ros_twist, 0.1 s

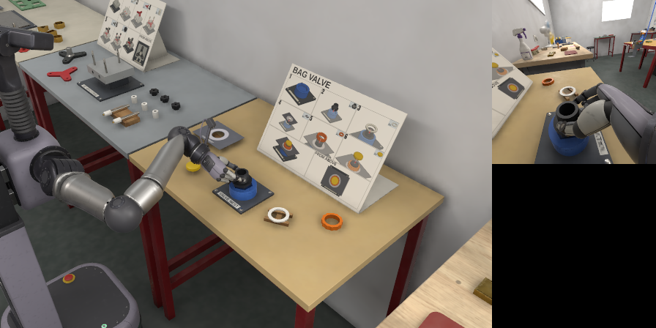R 462 -465 922, 73 -37 -57, -45 -89 1, 22, tips 13 15 105, 13 62 105, 5 38 53, -8 36 47. Base. Camera -240 -1303 1766, 53 61 -59, 75 -66 -1

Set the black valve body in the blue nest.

twist: {linear: {x: 0.013, y: 0.000, z: -0.021}, angular: {x: 0.01, y: 0.00, z: -0.17}}
gripper: {position: 0.007}
thumb: {thumb_x: 0.000, thumb_y: 0.000, thumb_z: 0.000}
index: {index_x: 0.000, index_y: 0.000, index_z: 0.000}
middle: {middle_x: 0.000, middle_y: 0.000, middle_z: 0.000}
ring: {ring_x: 0.000, ring_y: 0.000, ring_z: 0.000}
cmd_vel: {linear: {x: 0.000, y: 0.000}, angular: {z: 0.00}}
